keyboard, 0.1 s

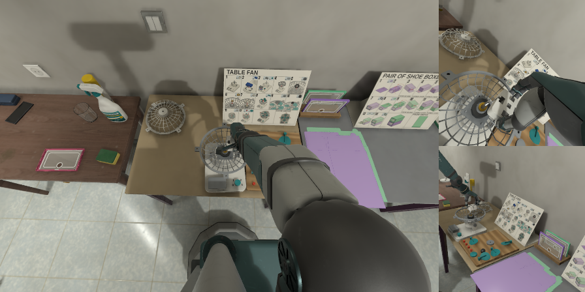R 61 650 325, -3 100 0, -3 0 100, 54, tips 15 10 124, 21 79 125, 4 79 125. Base. Head 90 65. Camera 884, 0 91 42, 100 0 0

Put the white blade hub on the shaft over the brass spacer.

> x15 B -12 0 0.0
